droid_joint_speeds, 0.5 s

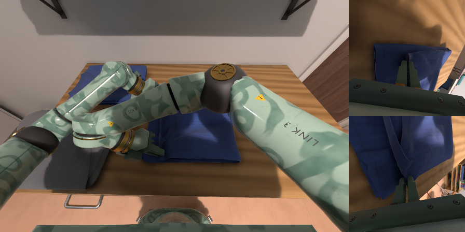R joints 103 -24 -108 80 -138 145 47, 354 51 799, 0 -63 -77, 0 -77 63, 6. L joints 65 28 -50 91 105 -89 -109, 573 53 795, 6 -63 -77, -3 -77 63, 3. Torso joints 189. Base. Head 0 54. Camera 209 0 1211, 58 0 -81, 0 -100 0

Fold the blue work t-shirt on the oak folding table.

[-0.07, 0.01, 0.04, -0.02, -0.17, 0.14, -0.11, 0.94, -0.01, 0.01, 0.01, 0.00, 0.00, 0.01, -0.02, 1.00, -0.001, 0.000, 0.000, 0.000, 0.00, 0.00]
